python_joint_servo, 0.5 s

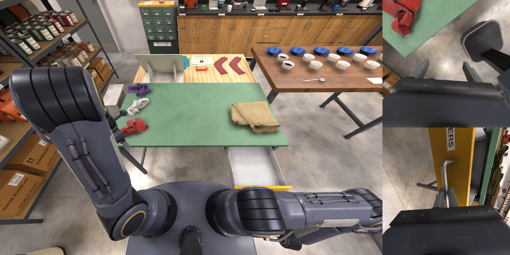R joints 89 73 -21 108 -84 -77 -111, 148 -427 724, 83 2 -56, 56 1 83, 10. L joints -34 31 -72 114 18 45 -82, 368 361 1002, 0 0 -100, -62 -78 0, 85. Torso joints 589. Base. Head 0 55. Camera 45 -1 1592, 57 0 -82, 0 -100 0
right.servo_j([1.554, 1.272, -0.358, 1.885, -1.470, -1.352, -1.940])
right.gripper.move(0.010)
left.servo_j([-0.596, 0.544, -1.257, 1.989, 0.314, 0.785, -1.438])
left.gripper.move(0.085)
torso.move(0.589)
base.move(0.000, 0.000, 0.000)
head.move(0.000, 0.960)

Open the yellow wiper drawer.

right.servo_j([1.587, 1.273, -0.386, 1.873, -1.499, -1.370, -1.936])
right.gripper.move(0.000)
left.servo_j([-0.597, 0.543, -1.257, 1.990, 0.314, 0.784, -1.438])
